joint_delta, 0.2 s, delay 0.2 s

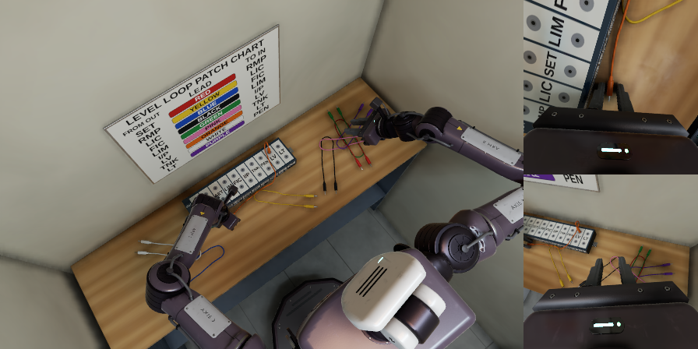R joints 108 102 -118 118 -38 -3 -98, 497 -382 238, 66 25 -71, 35 -94 0, 29. L joints 83 20 -123 71 -43 9 -109, 544 88 14, 5 -20 -98, -96 -27 0, 22. Torso joints 859. Base. Camera 140 148 1319, 34 -17 -93, -57 -82 -5

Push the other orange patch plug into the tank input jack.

R500499500499499500501500 L498499499498501500500481 B500500500
